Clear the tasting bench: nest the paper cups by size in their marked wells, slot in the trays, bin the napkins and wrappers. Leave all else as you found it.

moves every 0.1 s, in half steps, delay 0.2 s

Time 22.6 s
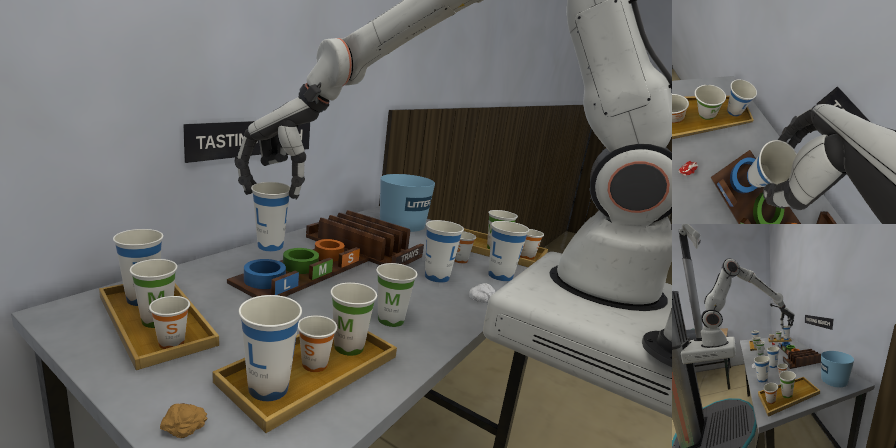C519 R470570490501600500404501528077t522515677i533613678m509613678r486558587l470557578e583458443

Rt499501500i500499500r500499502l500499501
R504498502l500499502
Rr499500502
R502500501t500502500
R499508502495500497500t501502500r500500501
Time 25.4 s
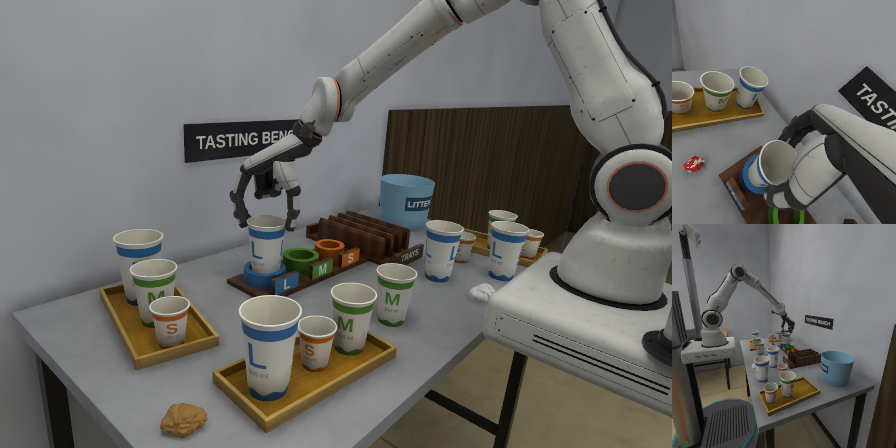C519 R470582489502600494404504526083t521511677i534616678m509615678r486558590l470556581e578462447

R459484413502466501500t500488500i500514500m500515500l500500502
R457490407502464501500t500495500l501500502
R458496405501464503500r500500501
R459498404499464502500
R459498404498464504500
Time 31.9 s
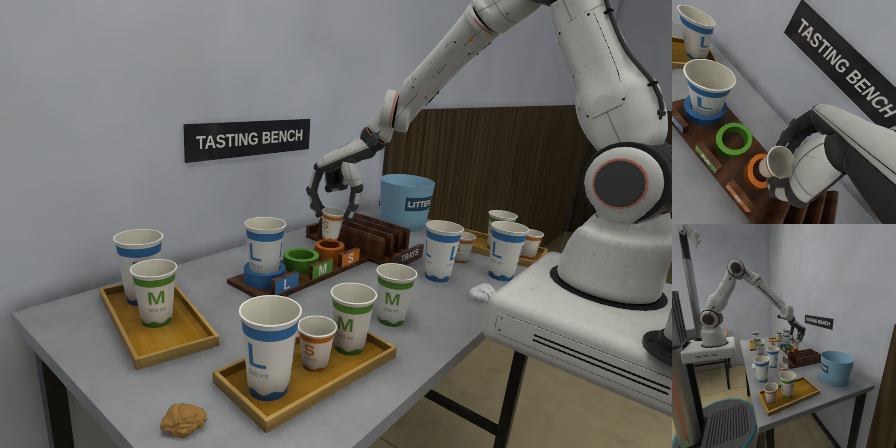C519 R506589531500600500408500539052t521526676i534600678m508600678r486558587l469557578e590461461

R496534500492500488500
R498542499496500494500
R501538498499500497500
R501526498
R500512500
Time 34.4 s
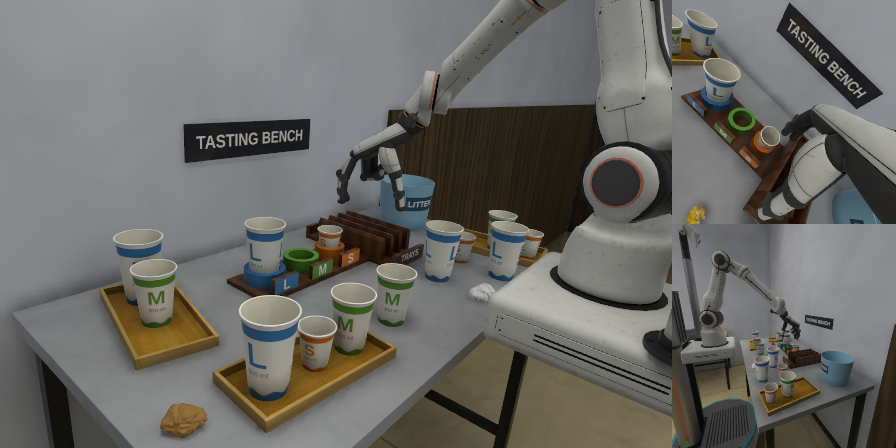C519 R537578524503600498412503548131t521489677i534642678m509642678r486557594l469556584e608451443

R605500474500508500500
R605500474500508500500t500499500
R602502475500506500500t499497500
R592504477500504500500t500500499
R568510483498504499500t500501500
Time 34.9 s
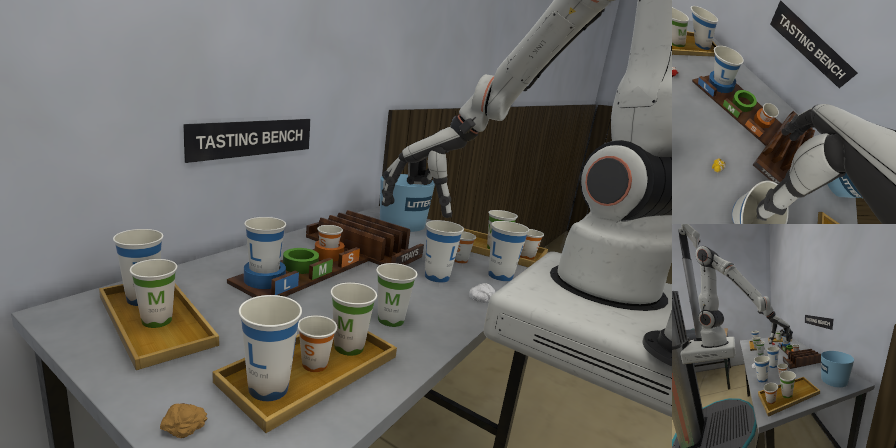C519 R561577518500600500415500553129t521491677i534642678m509642678r486557594l470556584e618448428

R540516490
R517514497
hold
hold
R503500499501500498500
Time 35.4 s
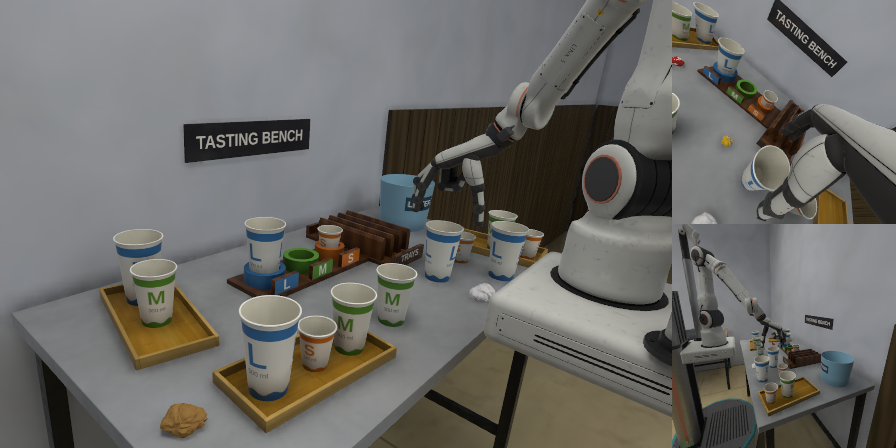C519 R574580515499600500417499555129t521491677i534642678m509642678r486557594l470556584e619448425

hold
R500498500
hold
R500500500
R501504498t500502500i500498500m500498500
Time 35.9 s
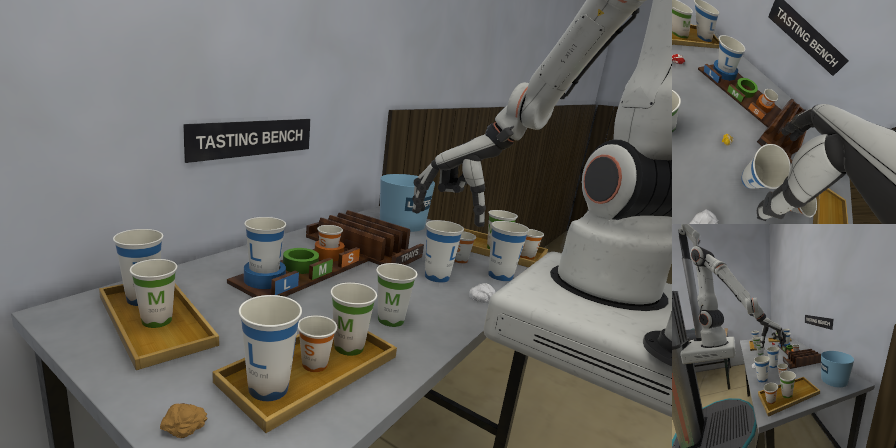C519 R574580515500600500417500555129t521491677i534642678m509642678r486557594l470556584e619448425

R502516496t500508500i500493500m500492500
R502530496t500511500i500489500m500488500
R501536498t500510500i500490500m500488500
R500530500t500510500i500490500m500488500
R501514498t500510500i500490500m500488500
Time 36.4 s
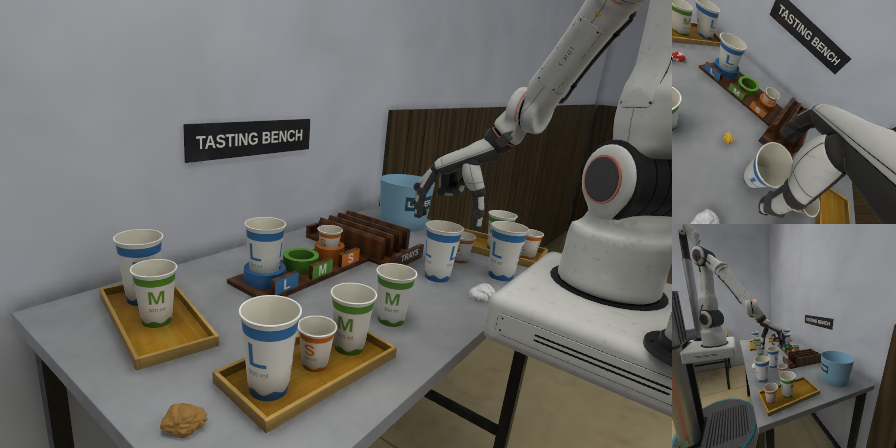C519 R574584515500600500416500555109t521501677i534632678m509631678r486557594l470556584e618448430

R501504498t500510500i500490500m500489500
Rt500509500i500496500m500495500
Rt500497500i500496500m501500500
Rt500499500i500500499m500498500
R500496500t500501500i500499500r500501497l500500498
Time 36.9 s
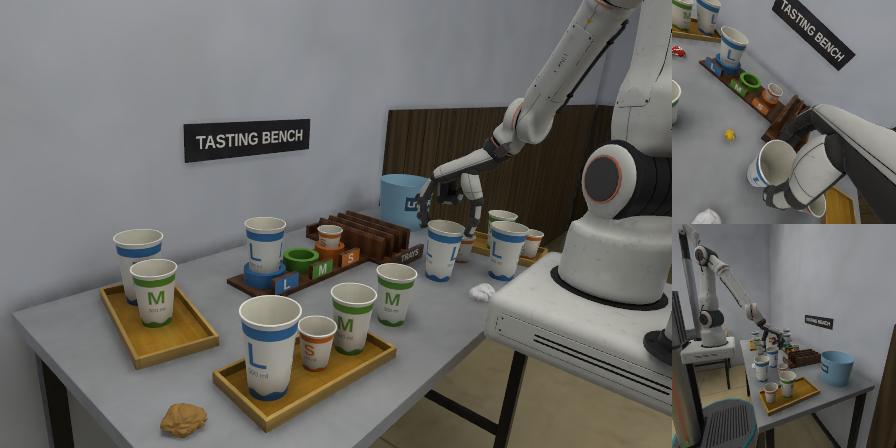C519 R574587515500600500417500555085t521513677i534619678m509618678r486557594l470556584e618449431

R496484498t500503500r500500496l501500496
R488468497t500504500i500499500m500498499r500500496
R460456490500496500500r500501496l501501497
R431448483500494500500i500499500m500497500l500501498
R414450480500492500500i500499500r500501497l500501498
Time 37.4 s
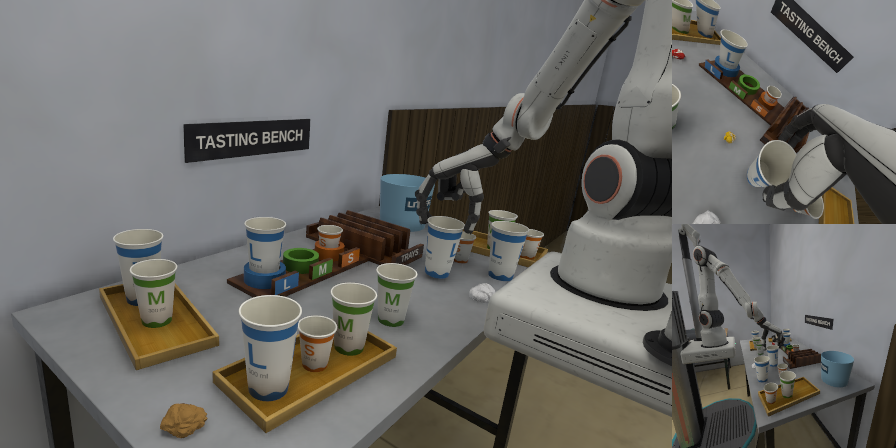C519 R572583514500600500416500555084t521512677i534618678m509617678r486557589l470556580e619448426

R407454477500492500500
R404458478499492502500t500504500i500498500
R405458476499490502500
R407460477499490502500
R403460477498492504500
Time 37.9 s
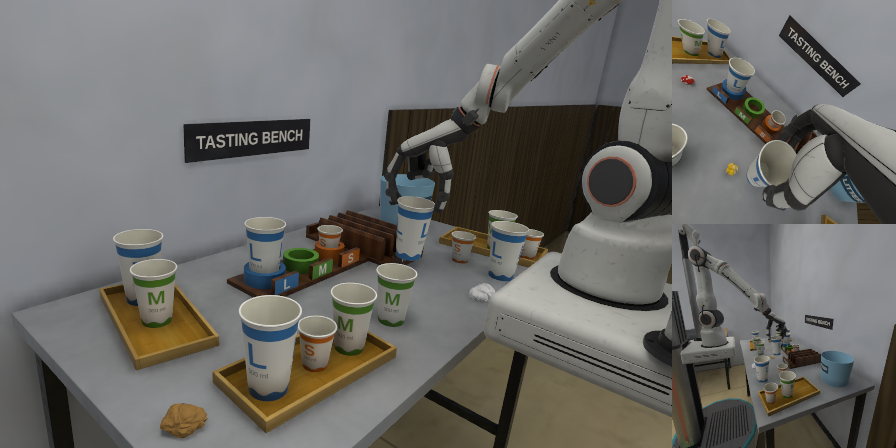C519 R548570508501600500413501549083t521512677i534617678m509616678r486558586l470557578e621448422

R404460478498492504500
R405458476498492504500
R404458475499492502500
R404460478501492503500m500497499
R404460478500492504500
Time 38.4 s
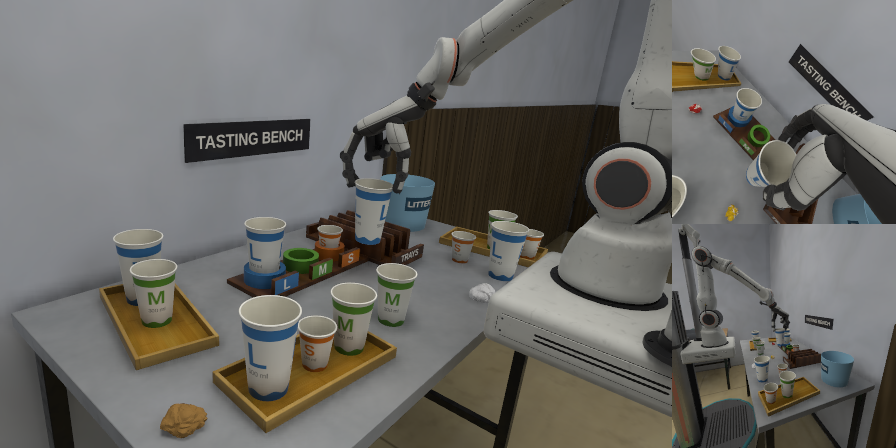C519 R522560502501600500409501542082t521512677i534617678m509616678r486558586l470557578e616448427

R404460475498490504500
R405460476499492502500
R404460478501492503500
R405460476500492504500t499504500i500499500
R407466477498492504500
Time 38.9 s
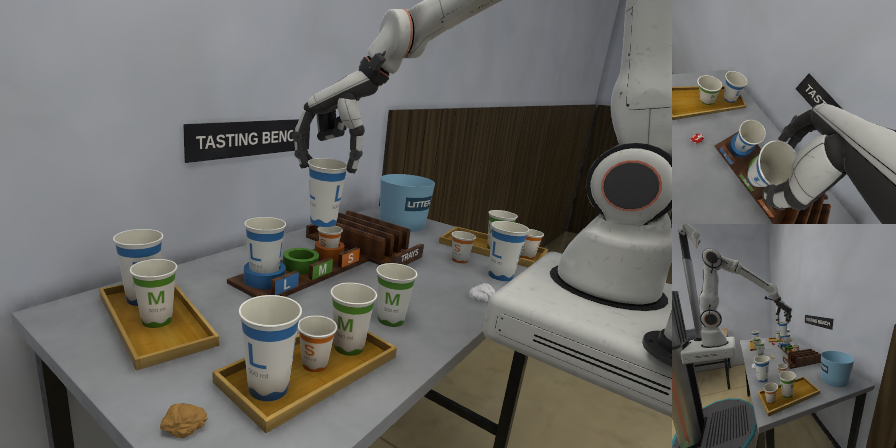C519 R496549495502600500406501535081t521513677i534616678m509614678r486558586l470557578e606450434

R406480479498492504500i500498500
R414498480499492502500
R449518487501494503500m501498500
R483528494
R504520502
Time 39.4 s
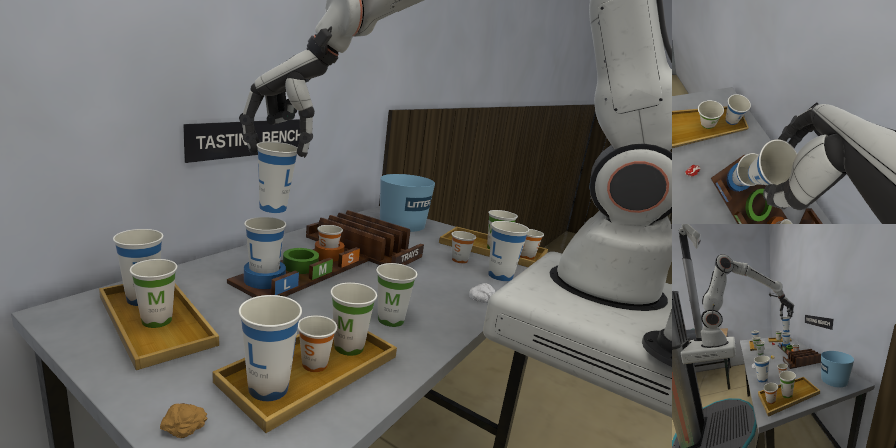C519 R470545489502600500404502527079t521514677i534615678m509614678r486558586l470557578e591454439

R505506503498500504500
hold
Rt501504500m499497500
hold
hold
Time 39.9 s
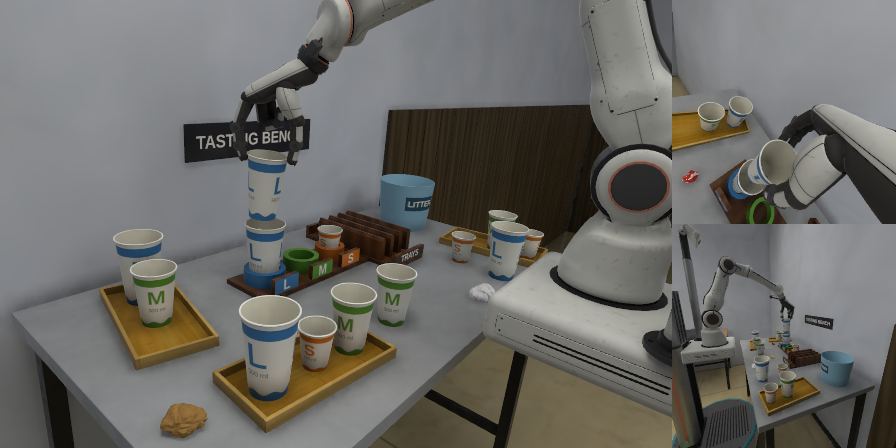C519 R470548489500600500404500527079t521514677i534615678m510614678r486558586l470557578e591454440

R502514501498500495500
R499534502496500489500
R497562503496500489500
R498576504497500492500
R502586501
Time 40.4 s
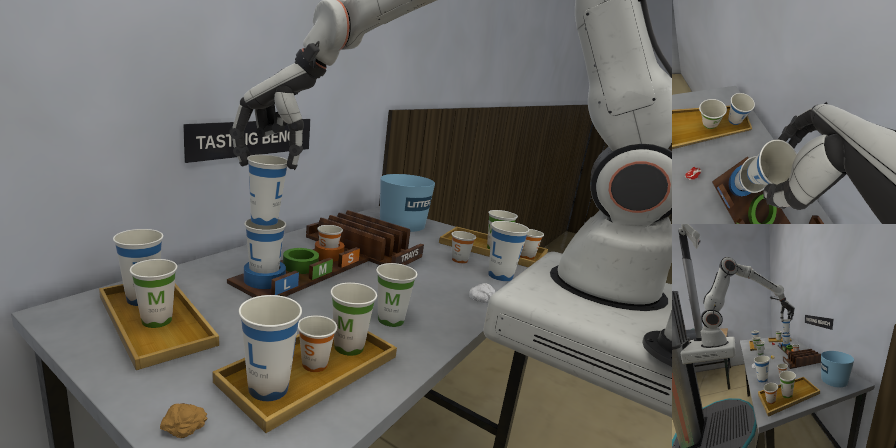C519 R470553489505600498404505527078t521514677i534615678m509613678r486558586l470557578e586457442

R504584500
R505570498
R504556500
R502538501
R502526501500500500500
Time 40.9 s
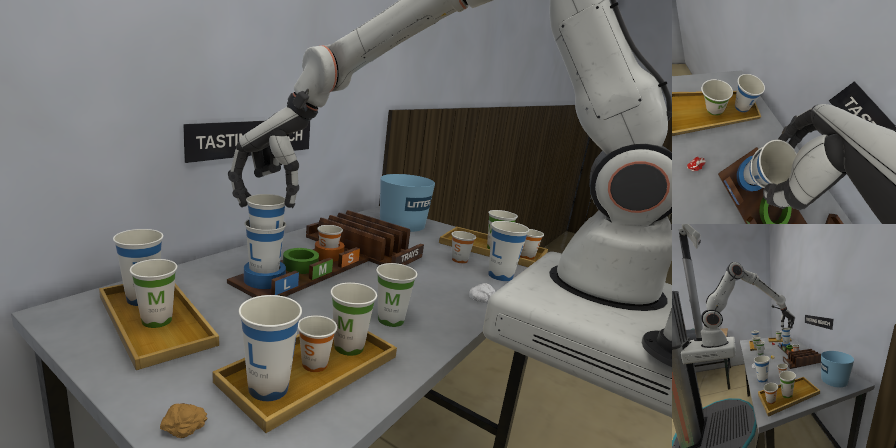C519 R470575490508600497404509526078t521515677i534615678m509613678r486558586l470557578e579461446

R503512499
Rt499504500i500498500m501497500
R504498500
hold
Rt500503500i500499500m500498500
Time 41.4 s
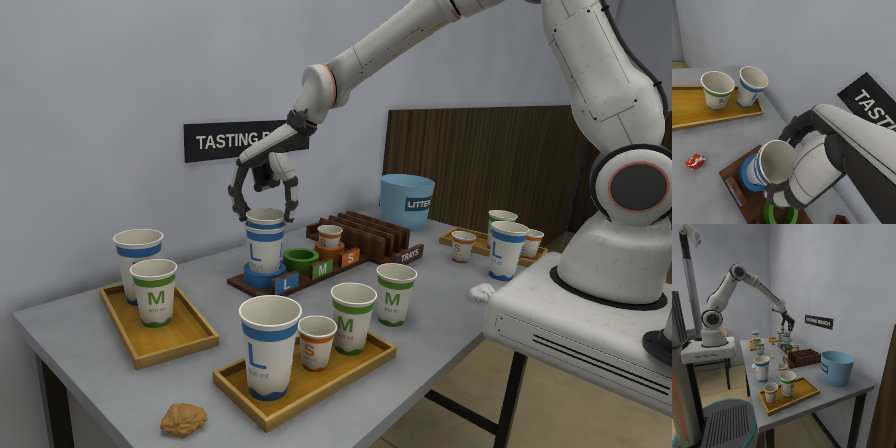C519 R470580490508600497404509527077t521515677i534614678m509613678r486558586l470557578e577462447

R503502499t500501500i499500500m500499500
R503504499t500499500i500501500m500501500
R503500499t500498500i500502500m500502500
R503494499t500498500i500503500m500503500
R502478501t500497500i500503500m500503500
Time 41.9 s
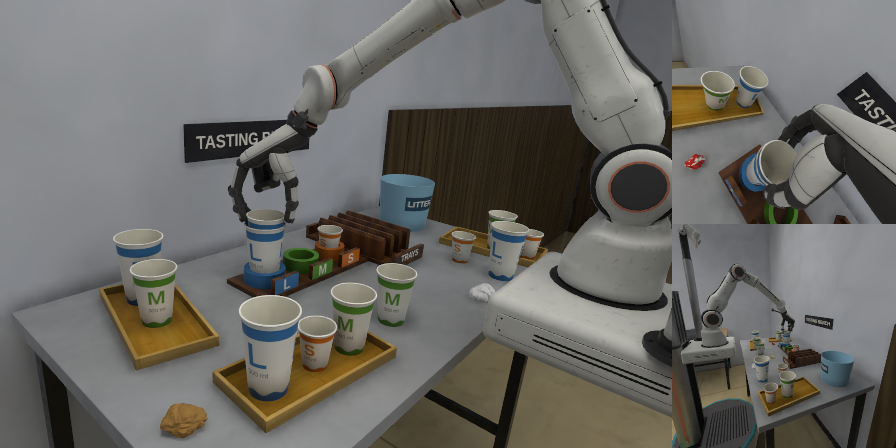C519 R470580490508600497404509527079t521514677i534615678m509614678r486558586l470557578e577462447

R503462495500498500500t500495500i500507500m500507500r500500501l500500501
R508450468499486502500t501490500i500512500m500513500r500500503l500500502
R513448440501474503500t501486500i500515500m500516500
R517464415501470503500t501483500i500515500m499517500r500500503l500500502
R520484399499468502500t500488500i500512500m499513500r500500503l500500502
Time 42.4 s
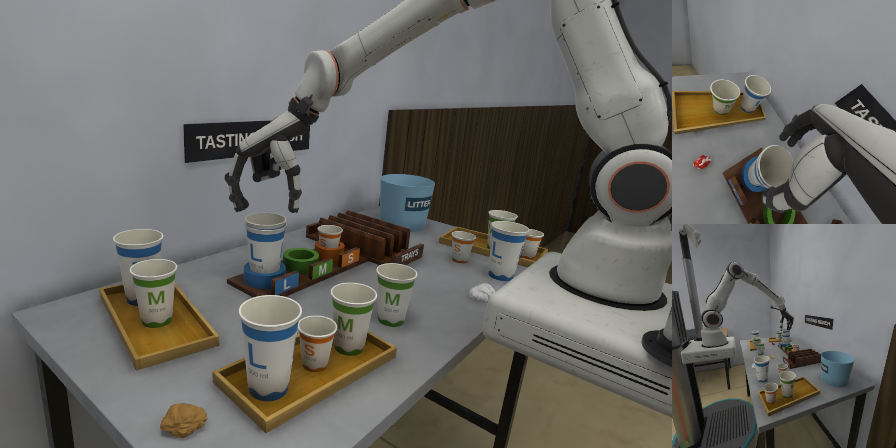C519 R471570481507600499401507514111t521499677i534632678m509632678r486558589l469557580e582458443

R520502395499468502500t500495500r500500503l500500502
R519506392499468502500r500500503l501500502
R521510393497468501500t500501500r500499502
R521510393497468503500l501499501
R521510393497468503500l500499501
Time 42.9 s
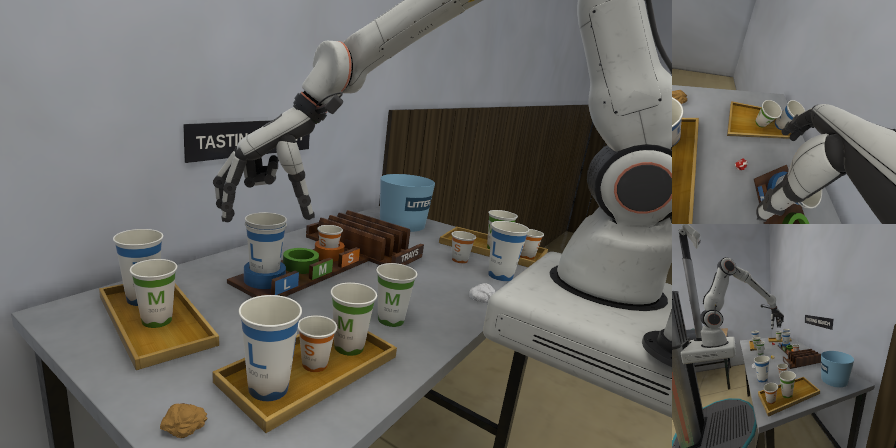C519 R475570456505600502401505488129t521491677i534641678m509642678r486558593l470557583e589454435

R523508394497468503500l500499501
R522510396495468502500
R520510395495468502500
R520510395497468501500l501500501
R521510397497470503500
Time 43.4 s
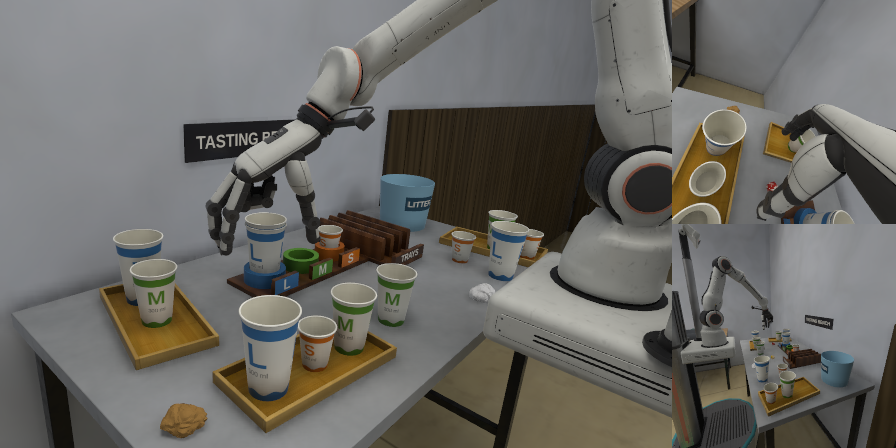C519 R480573427502600502409503458129t521491677i534641678m509642678r486557594l469556584e592453429

R522512396495470502500
R520514405495472502500
R513516429497478501500
R510516460497488501500
R505510485
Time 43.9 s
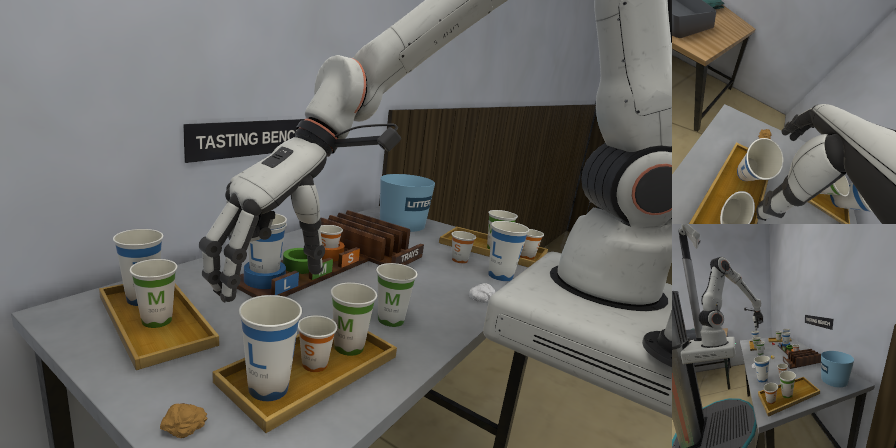C519 R485577402500600502423501436129t521491677i534641678m509642678r486557594l470556585e591453425

R503504497
hold
hold
R503514499t500501500i500498500m500498500
R505532498t500507500i500493500m500492500
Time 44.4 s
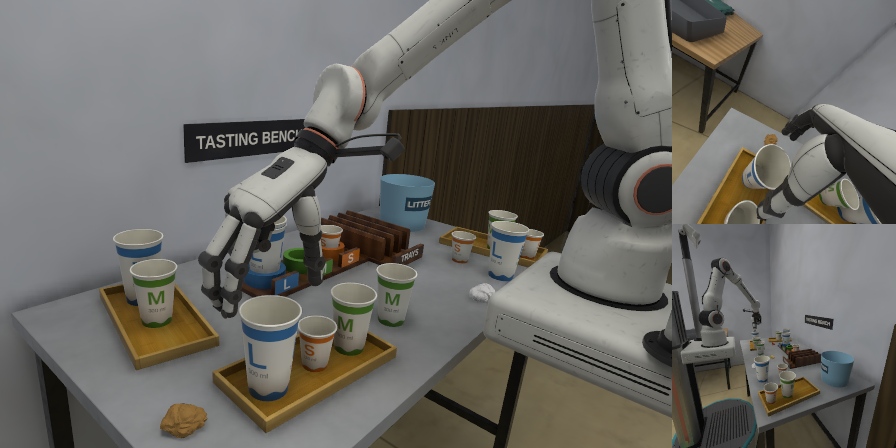C519 R485579399500600500424500435129t521491677i534641678m509642678r486557594l470556585e590453425

R505536498t500510500i500489500m500489500
R503528499t500509500i500490500m500489500
R502514501t500509500i500490500m500488500
Rt500509500i500490500m500488500
Rt500509500i500490500m500489500
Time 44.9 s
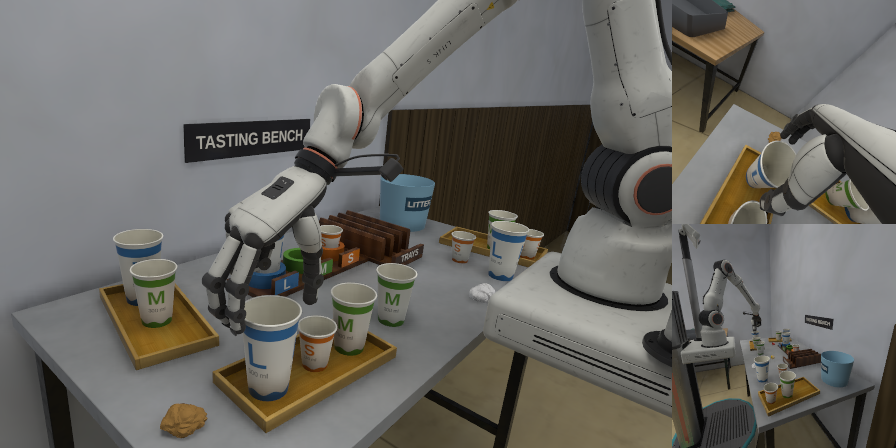C519 R486586399500600500424500435102t521504677i534627678m508627678r486557594l470556585e586455425

Rt500508500i500497500m500495500
Rt500508500i500496500m500496500
R502496501t500498500i500500499m500498500
R502480501t500498499i500499499m500497499r500501497l500500497
R501460503500502500500t500501500i500499500m500495499r500500496l500500496
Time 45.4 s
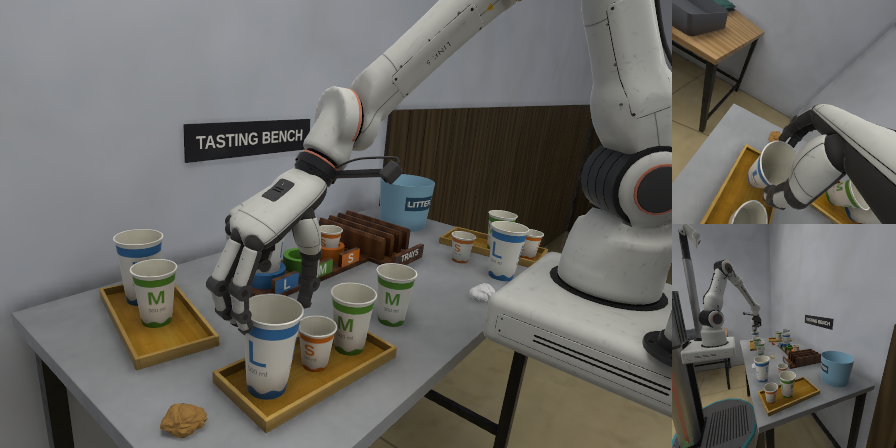C519 R486586399500600500424500435086t522511677i534618678m508618678r486557594l470556585e586455425

R501432512500512500500t500504500m500497500r500500496
R497412525500522500500t500505500i500498500r499501496l500501497
R493410549500526500500l500501497
R491424573500528500500i500498500m501496499r500501498
R487440589501528498500r500501499
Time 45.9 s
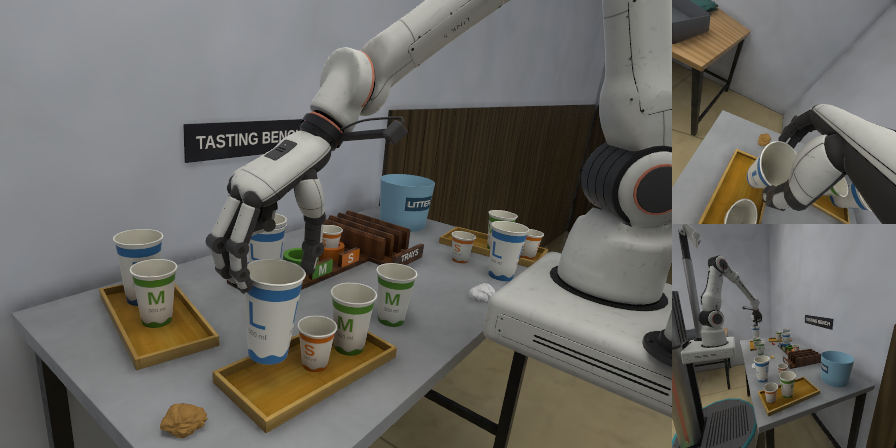C519 R484566407499600500415499448083t522512677i534616678m508617678r486558587l469557579e598451425

R485450599501528498500
R483460602501528498500
R485462603503528499500t500504500i500498500m499497500
R484464605503528499500
R486464606503528499500m500497500
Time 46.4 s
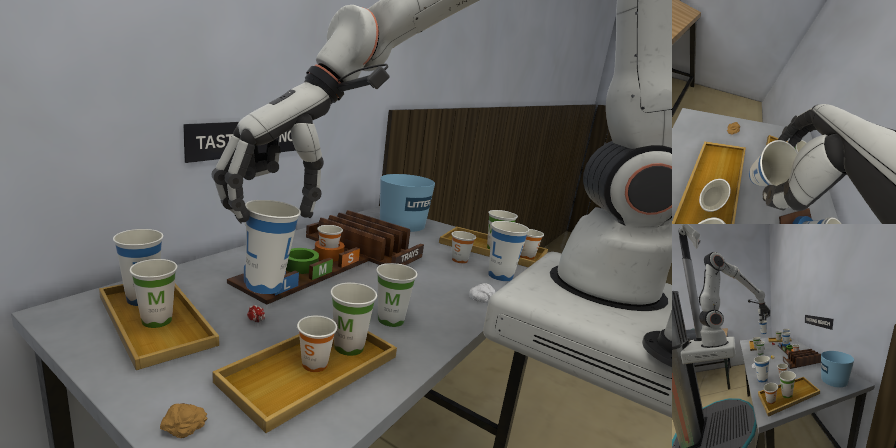C519 R480555430500600499405500470080t522512677i533614678m509614678r486559586l469557578e603450428

R485464608503528499500t500504500m500497500
R484464605502528501500
R484464605502528501500
R486464606503530499500
R486464606504530500500
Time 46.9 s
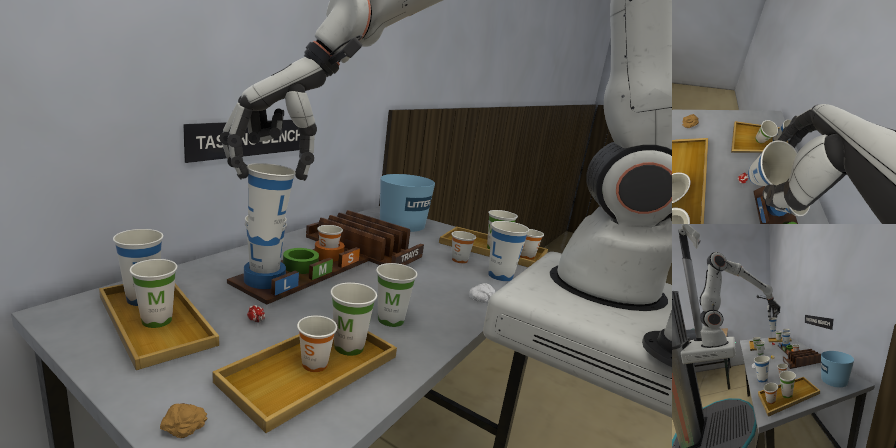C519 R475546458500600498400500496079t522513677i534613678m509614678r486559586l469557578e601451432

R484468605504528500500
R484482605502528501500t499505500i500498500m500496500
R487500595502526501500
R495520559504518500500
R498530523504510500500
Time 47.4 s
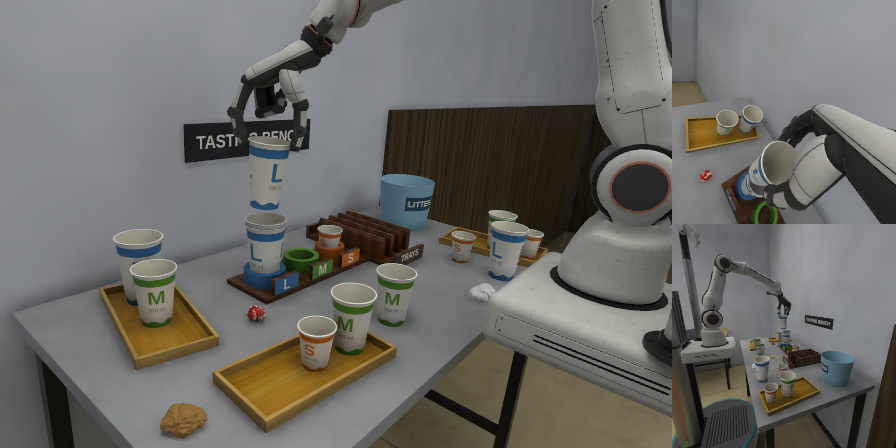C519 R470540488500600499403500524078t521514677i534612678m509613679r486559586l469557578e594453438

R501522503
R503508499t500503500
Rm500498499r500500501l501500501
Rt501502500i500501500
R502500501t501501500r500499502l501499502
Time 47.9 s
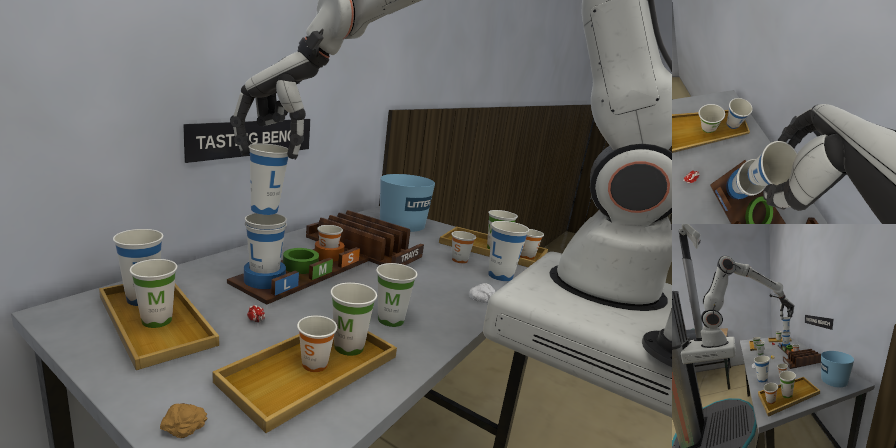C519 R470544489500600500404500526077t521514677i534612678m509612678r486559587l469557578e592454439

R500516500497500497500r500499502
R498534499497500492500t500503500i500499500
R496560500496500489500t499504500m500498500r500500499
R496578498497500492500t499505500i500498500m500497500r500501498l500501499
R500586500l500501498
